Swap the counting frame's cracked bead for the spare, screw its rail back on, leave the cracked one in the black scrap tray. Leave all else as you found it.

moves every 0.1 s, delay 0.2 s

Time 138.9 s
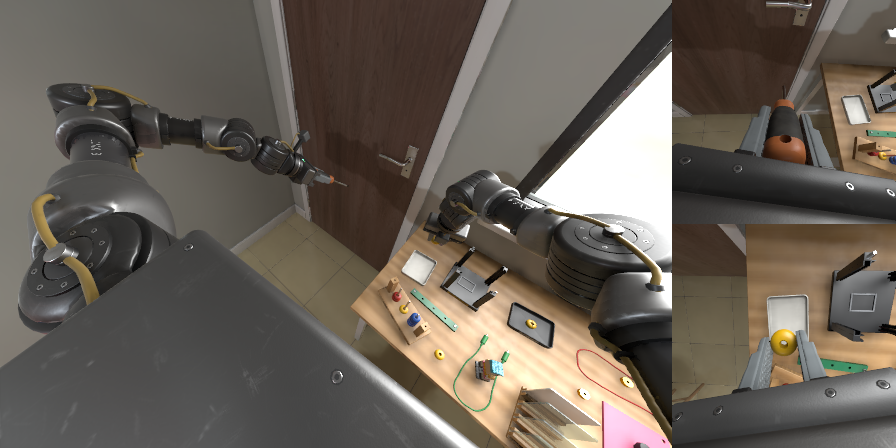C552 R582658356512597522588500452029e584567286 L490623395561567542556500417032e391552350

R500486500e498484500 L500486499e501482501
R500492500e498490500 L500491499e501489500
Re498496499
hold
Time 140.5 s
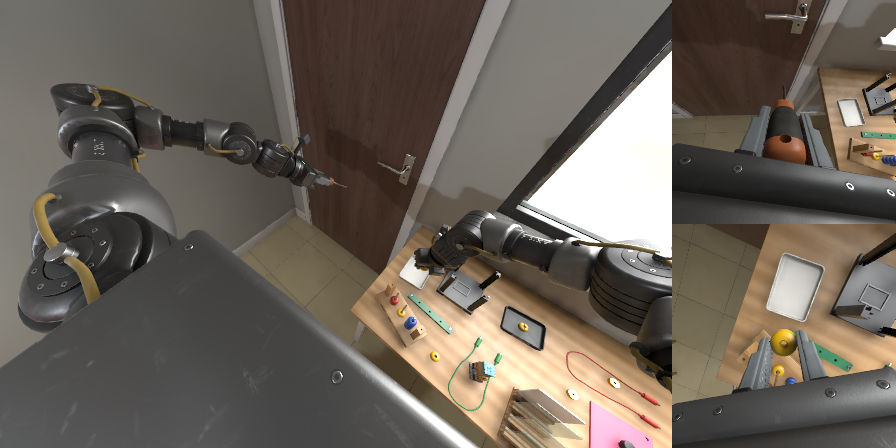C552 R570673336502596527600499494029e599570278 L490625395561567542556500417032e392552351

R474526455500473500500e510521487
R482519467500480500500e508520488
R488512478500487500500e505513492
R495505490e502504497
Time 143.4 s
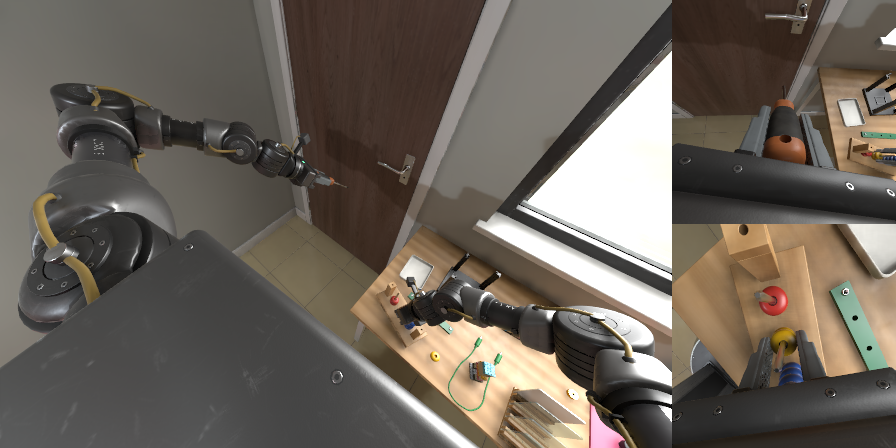C552 R557708313489596524591500541029e599598266 L490624395561567542556500417032e392551351

R500500499500500500507
hold
R500500500
hold
hold
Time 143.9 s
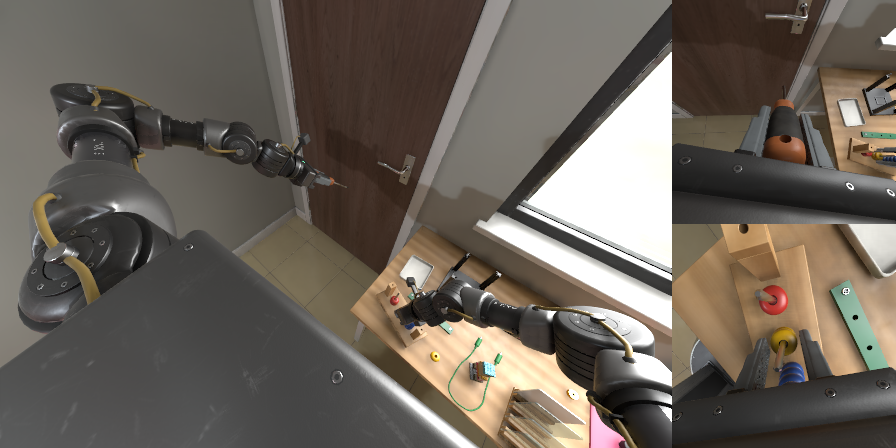C552 R557708313489596524591499541036e599598266 L490624395561567542556500417032e392551350

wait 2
R500494500
R500487500
R500476500
R500468500
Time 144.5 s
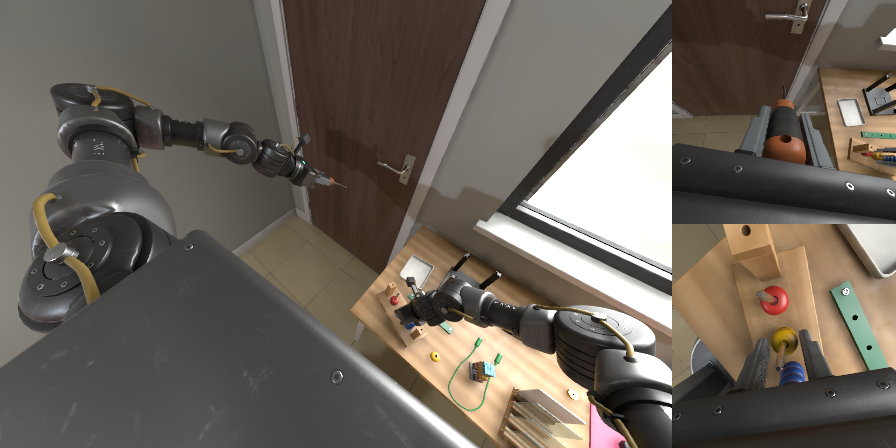C552 R557707313489596524591499542036e599598266 L490624395561567542556500417032e392551350

R500463500
R501462500
R500463499
R502466498500502500500
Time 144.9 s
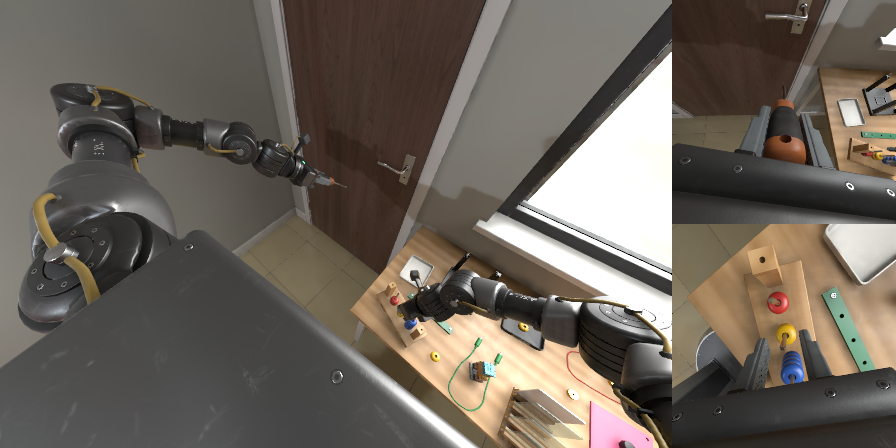C552 R557695313490596525591499541036e604591267 L490624395561567542556500417032e392551350

R505475491501505501500
R511485483502510501500
R521494470504517501500
R527499459505523501500
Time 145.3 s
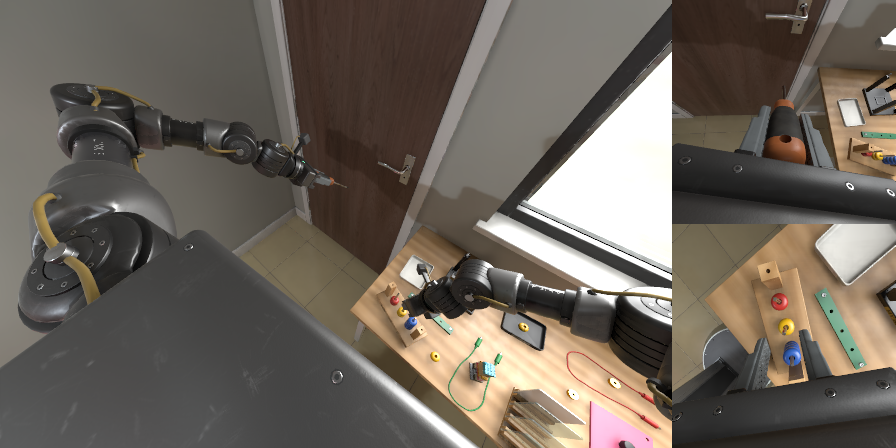C552 R559683311490596526593499537036e610583267 L490625395562567542556500417032e392551350

R532503452506526501500e532512458
R532508451507527500500e529515455
R529521456506524500500e522523453
R523534463505520501500e513531454
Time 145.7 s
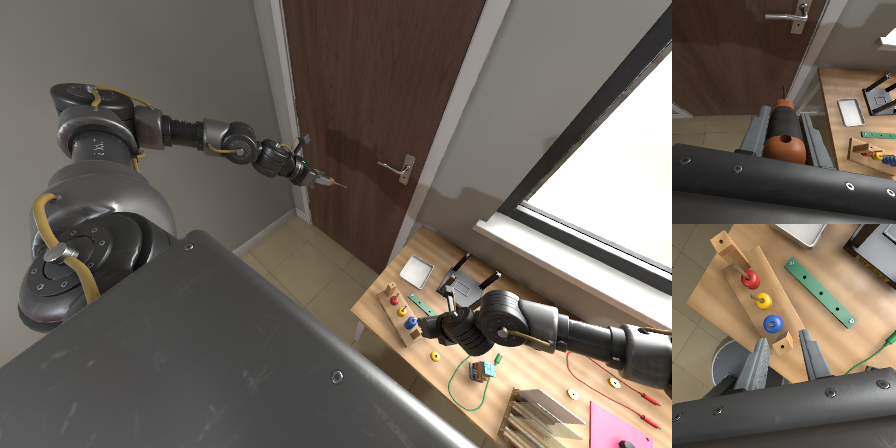C552 R569683296498594534600499507036e621585254 L490624395562567542556500417032e392552350

R519541471504516500500e506531461
R516539477504513500500e501530464
R511529484503509500500e499524471
R507519489502505500500e499518478
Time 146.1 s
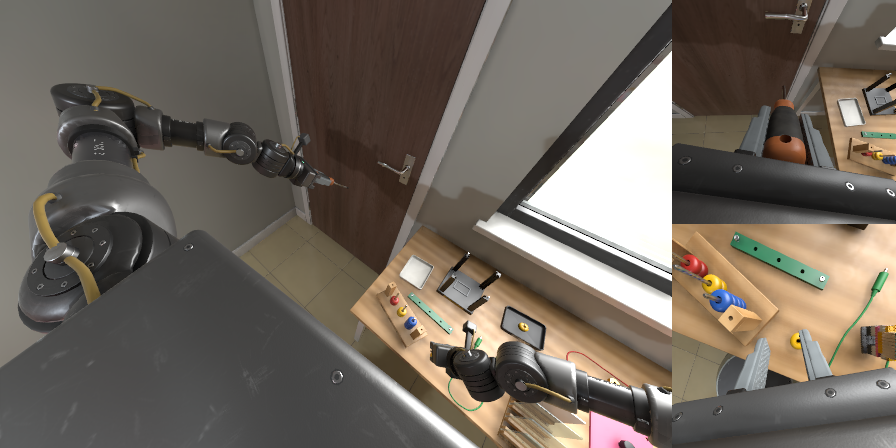C552 R578696282508591540598500481036e627595237 L490625395561567542556500417032e392552351

R503508496501502500500e499509489
hold
R500500501
hold
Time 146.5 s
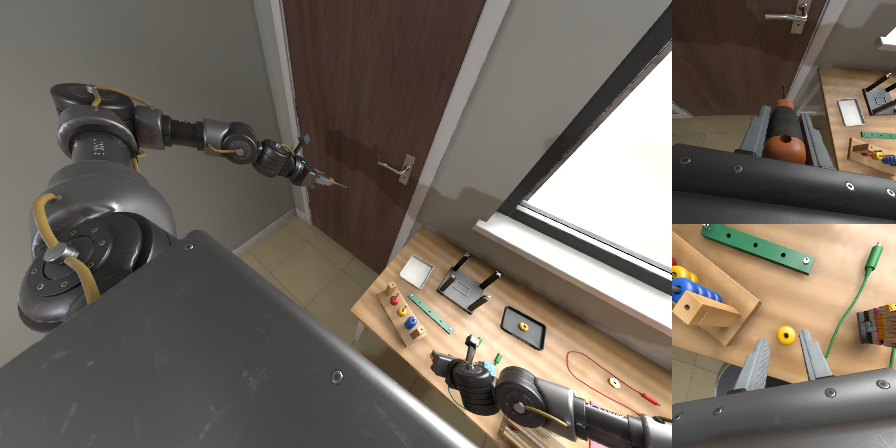C552 R580702278511591541597500474036e627603228 L490624396561567542556500417032e392552351

hold
R500505500500500500506
R500511502
R500520504
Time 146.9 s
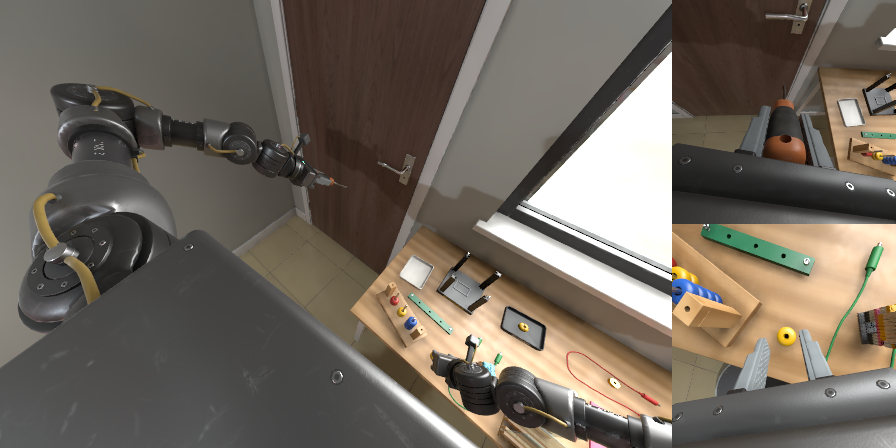C552 R580702278511591541597500474036e627603228 L490625395561567542556500417032e392551350

R500525505
R500525503
R500521501
R500516501
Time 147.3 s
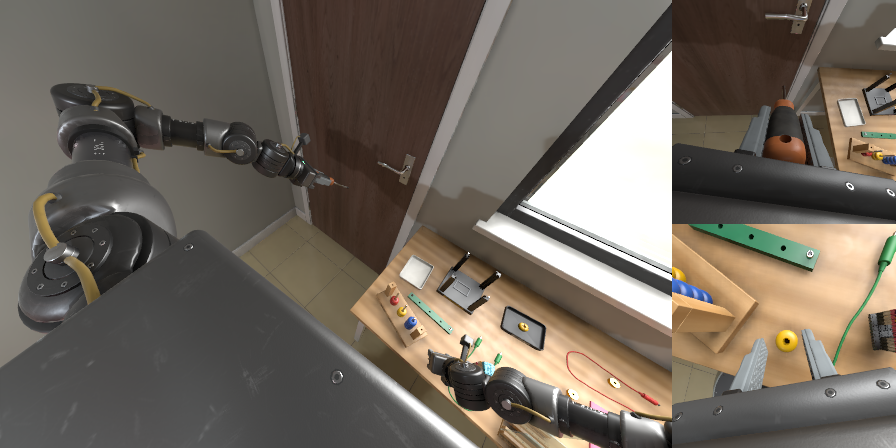C552 R580710280511591541597500474042e624606229 L490625395561567542556500417032e392551350

R500513500e494509497
Re497506496
hold
hold
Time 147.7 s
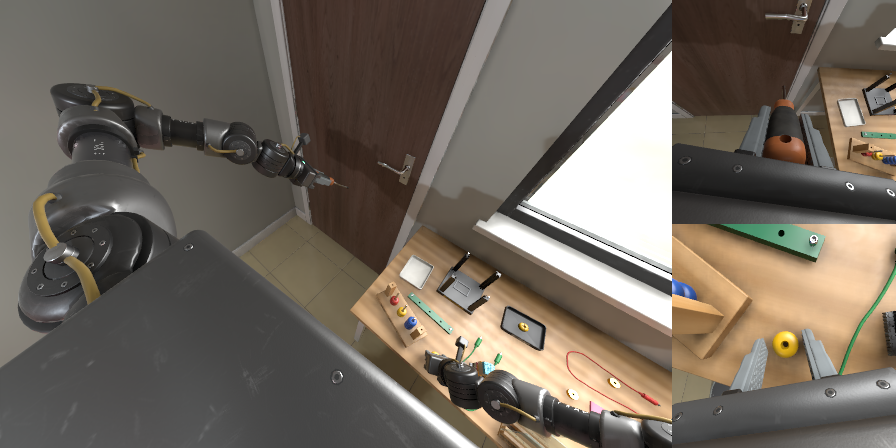C552 R580717280511591541597500474042e620610229 L490624395561567542556500417032e392551350

hold
R500500499500500500495
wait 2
R500500500500500500495
hold
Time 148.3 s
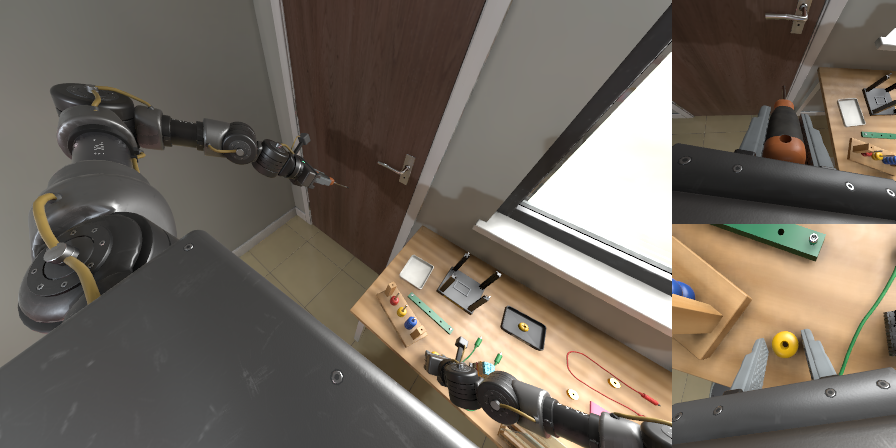C552 R580717280511591541597500474037e620611229 L490624395561567542556500417032e392551350

R500500500500500500495
hold
R500500500500500500495
hold
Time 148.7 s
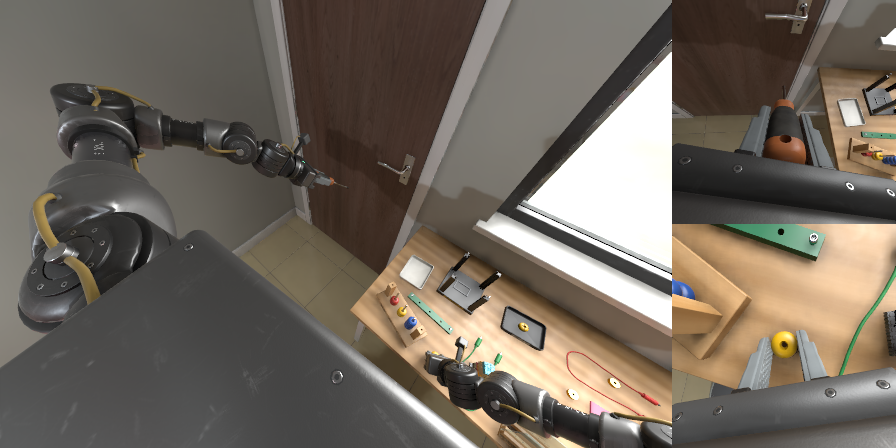C552 R580717280511591541597500474030e620611229 L490624395561567542556500417032e392551350

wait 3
R500495500
R500488500
R499476502500499500500
R496466506500497500500
R492455512500493500500
